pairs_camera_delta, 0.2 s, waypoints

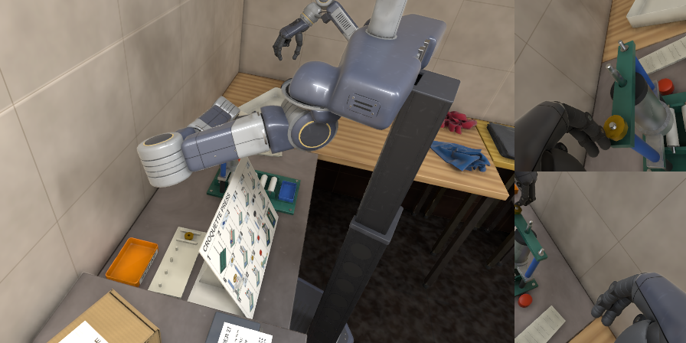R 116 -444 1358, -10 77 63, -97 7 -25, 42, tips 15 18 125, 24 76 125, 7 75 125, -10 41 66, -22 39 59. L -129 -76 1179, -10 77 63, 29 63 -72, 38, tips 15 -19 125, 24 -71 125, 6 -72 125, -10 -40 66, -21 -39 59. Base. Camera 1744, 10 -77 -63

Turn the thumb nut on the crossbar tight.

R: position x=+2 y=-1 z=+3 rotation rx=-0.1 ry=+0.0 rz=+0.1 grip=+1 thumb thumb_x=+0 thumb_y=+0 thumb_z=+0 index index_x=+0 index_y=+0 index_z=+1 middle middle_x=+0 middle_y=+0 middle_z=+0 ring ring_x=+0 ring_y=+0 ring_z=+0 little little_x=+0 little_y=+0 little_z=+0 | L: position x=+20 y=-19 z=+26 rotation rx=-0.1 ry=+0.2 rz=+0.2 grip=+2 thumb thumb_x=+0 thumb_y=+0 thumb_z=+0 index index_x=+0 index_y=-4 index_z=+0 middle middle_x=+0 middle_y=-2 middle_z=+1 ring ring_x=+0 ring_y=+0 ring_z=-1 little little_x=+0 little_y=+0 little_z=+0 | base forward=+1 left=+0 turn_left=+0.0
